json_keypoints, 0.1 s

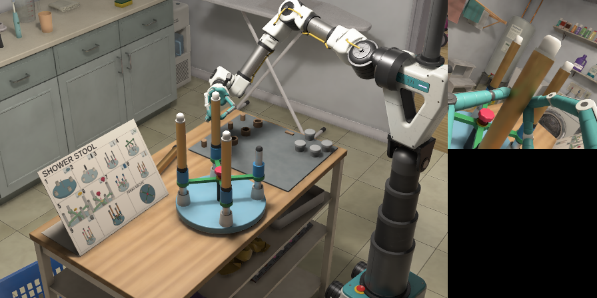R 433 -519 290, 73 68 -1, 68 -73 -1, 20, tips 0 -25 198, 5 11 195, -2 11 194. Base. Camera 1710 920 1383, -57 -62 -54, -74 68 0
{"arm": {"points": [344.8, -600.9, 291.0, 419.4, -504.8, 289.8, 446.5, -534.1, 289.5], "thumb": [0.0, -25.2, 198.1], "index": [4.7, 11.2, 195.1], "middle": [-2.2, 11.4, 194.4]}, "base": [0.0, 0.0, 0.000]}

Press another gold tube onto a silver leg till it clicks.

{"arm": {"points": [344.5, -601.5, 293.5, 410.2, -495.8, 291.7, 455.1, -544.4, 291.5], "thumb": [0.0, 19.2, 179.4], "index": [-29.7, -17.0, 171.0], "middle": [30.3, -16.8, 170.8]}, "base": [0.3, 0.1, 0.000]}
